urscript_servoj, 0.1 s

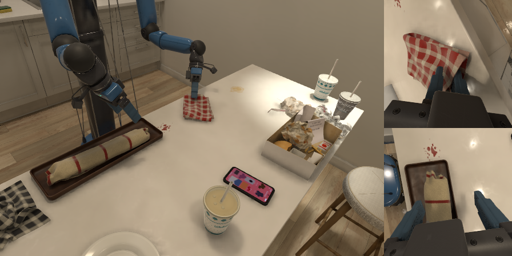R joints 17 31 83 30 -108 -99, 623 -272 1076, 19 44 -88, 98 -1 21, 94. L joints 4 4 94 30 -75 -143, 556 142 946, 42 -45 -79, -54 58 -61, 20. Torso joints 808. Base. Camera 1194 -635 1560, -49 61 -63, 73 68 9
servoj([0.2986, 0.5376, 1.4443, 0.5187, -1.8775, -1.7201]) # right
rq_move(0) # right
servoj([0.0684, 0.0752, 1.6416, 0.5172, -1.3025, -2.4980]) # left
rq_move(201) # left
set_torso([0.808])
set_base([0.000, 0.000, 0.0000])

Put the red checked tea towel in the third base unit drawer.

servoj([0.0664, 0.0755, 1.6465, 0.5045, -1.3137, -2.4911]) # left
set_base([0.000, 0.000, -0.0001])
